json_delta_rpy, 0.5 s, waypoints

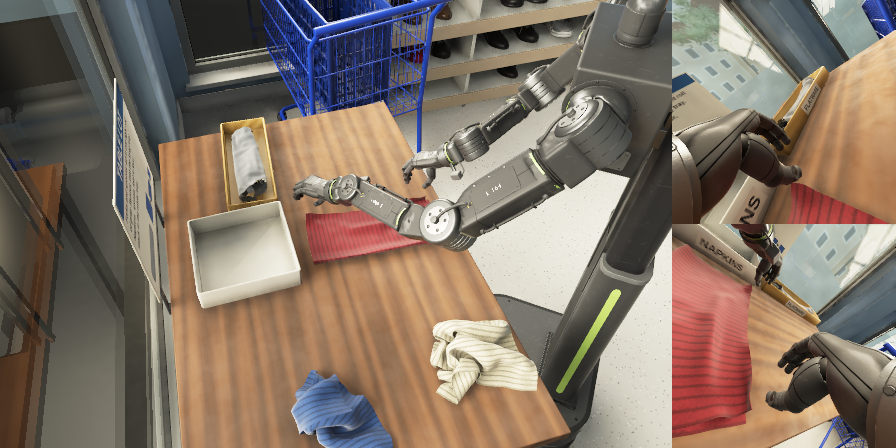R 436 -16 860, 17 2 -98, 98 8 17, 34, tips 13 16 104, 18 63 106, 4 63 105, -11 63 102, -23 64 92. L 676 157 862, 40 -8 -91, -90 16 -41, 31, tips 13 -18 105, 18 -61 105, 4 -61 106, -11 -61 102, -23 -62 92. Base. Camera 128 1064 1906, 31 -60 -74, -90 -43 -3

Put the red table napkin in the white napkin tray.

{"right": {"position": {"x": 3.0, "y": -1.6, "z": 10.0}, "rotation": {"roll": -0.1, "pitch": 0.0, "yaw": 0.0}, "grip": 0.42, "index": {"index_x": 0.0, "index_y": 0.7, "index_z": 0.0}, "middle": {"middle_x": -0.7, "middle_y": -0.8, "middle_z": 0.8}, "ring": {"ring_x": 0.0, "ring_y": 0.1, "ring_z": 0.0}, "little": {"little_x": -0.7, "little_y": -0.1, "little_z": 0.4}}, "left": {"position": {"x": 0.6, "y": -2.0, "z": 10.0}, "rotation": {"roll": 0.1, "pitch": -0.1, "yaw": -0.4}, "thumb": {"thumb_x": -0.1, "thumb_y": 0.5, "thumb_z": 0.2}, "index": {"index_x": 0.3, "index_y": -0.6, "index_z": 0.9}, "middle": {"middle_x": -0.3, "middle_y": -0.9, "middle_z": -0.3}, "ring": {"ring_x": -0.5, "ring_y": 0.3, "ring_z": 0.6}, "little": {"little_x": -0.3, "little_y": 0.6, "little_z": 0.5}}, "base": {"forward": -0.1, "left": 0.0, "turn_left": 0.0}}
